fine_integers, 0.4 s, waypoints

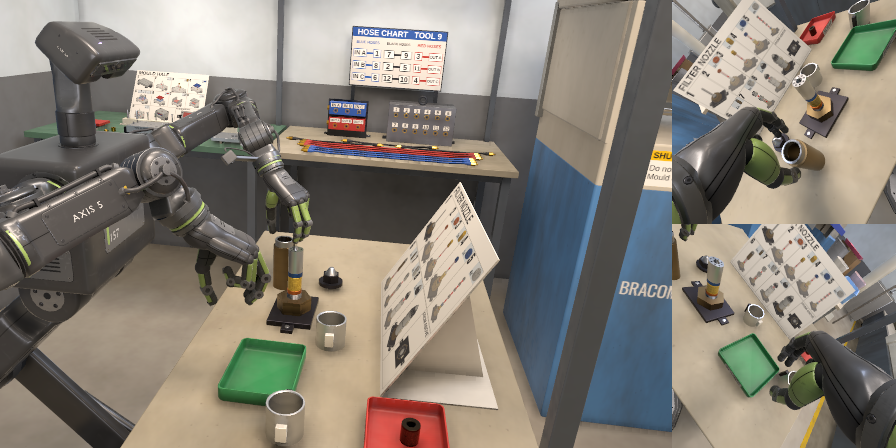R 375 -230 177, 0 0 -100, 92 39 0, 39, tips 14 19 124, 24 74 125, 6 74 125, -10 40 66, -21 39 60. L 387 161 132, 0 0 -100, -86 50 0, 58, tips 15 -10 125, 23 -84 126, 7 -84 125, -10 -40 66, -21 -39 60. Base. Camera 581 -942 572, -7 94 -35, 99 10 6
37477,-22973,17748,17386,26119,-22,3940,1444,1929,12413,2381,7387,12525,635,7351,12541,-980,4007,6602,-2150,3884,5965,38671,16059,13164,-15661,27193,-29,5843,1487,-1047,12451,2337,-8374,12566,653,-8407,12514,-982,-3995,6603,-2149,-3892,5964,0,0,0

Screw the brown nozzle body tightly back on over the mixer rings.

37483,-22951,17747,17391,26124,-16,3970,1459,1898,12425,2381,7397,12517,638,7345,12545,-983,4002,6608,-2131,3887,5970,38627,16078,9099,-15661,27197,-47,6174,1497,-854,12442,2334,-8513,12557,649,-8565,12509,-988,-3997,6604,-2129,-3887,5969,1,-2,-2
